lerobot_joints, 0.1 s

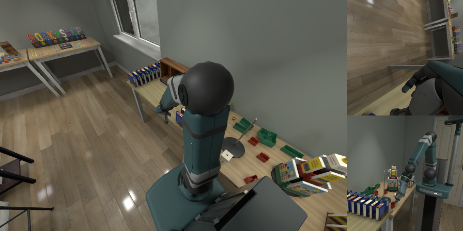R joints 11 6 135 3 -54, 487 -100 283, 9 -51 -86, 85 49 -21, 23, tips 15 20 124, 15 73 125, 6 43 74. Torso joints 646. Base. Head -31 49. Camera 7 133 875, 56 -34 -75, -52 -85 0
{"j1.pos": 10.8, "j2.pos": 6.1, "j3.pos": 134.6, "j4.pos": 3.2, "j5.pos": -53.6, "grip.pos": 24, "thumb_x.pos": 15.0, "thumb_y.pos": 20.0, "thumb_z.pos": 124.2, "index_x.pos": 15.4, "index_y.pos": 72.8, "index_z.pos": 125.2, "middle_x.pos": 6.2, "middle_y.pos": 43.4, "middle_z.pos": 74.3, "t1.pos": 645.7, "forward.pos": 0.0, "left.pos": 0.0, "turn_left.pos": 0.0, "pan.pos": -31.3, "tilt.pos": 48.7}

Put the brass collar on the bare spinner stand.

{"j1.pos": 10.9, "j2.pos": 6.2, "j3.pos": 134.5, "j4.pos": 3.2, "j5.pos": -53.4, "grip.pos": 24, "thumb_x.pos": 15.2, "thumb_y.pos": 19.9, "thumb_z.pos": 124.2, "index_x.pos": 15.3, "index_y.pos": 72.8, "index_z.pos": 125.2, "middle_x.pos": 6.2, "middle_y.pos": 43.5, "middle_z.pos": 74.5, "t1.pos": 645.7, "forward.pos": -0.1, "left.pos": 0.0, "turn_left.pos": -5.7, "pan.pos": -31.3, "tilt.pos": 48.7}
